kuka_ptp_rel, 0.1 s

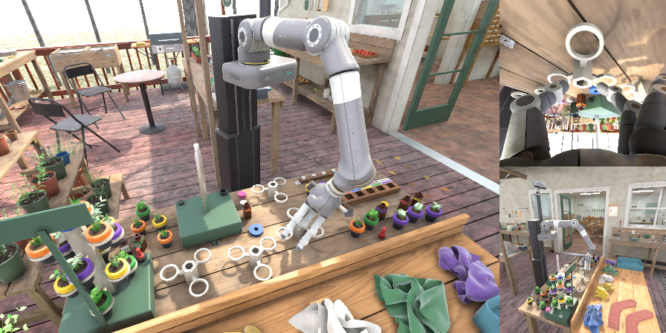R joints 6 80 -12 68 -24 67 40, 553 -204 865, -45 -22 -87, 43 -90 0, 50, tips 0 -38 176, 30 123 158, 0 36 178, -30 122 159. Torso joints 996. Base. Camera 965 -741 1520, -66 51 -55, 62 78 -2

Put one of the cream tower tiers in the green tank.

PTP_REL {A1 0.02, A2 0.69, A3 0.02, A4 -0.81, A5 0.02, A6 0.19, A7 -0.01}
GRIP(41.1)
SET_thumb({thumb_x 0.0, thumb_y 1.0, thumb_z 0.0})
SET_middle({middle_x 0.0, middle_y -1.0, middle_z 0.0})
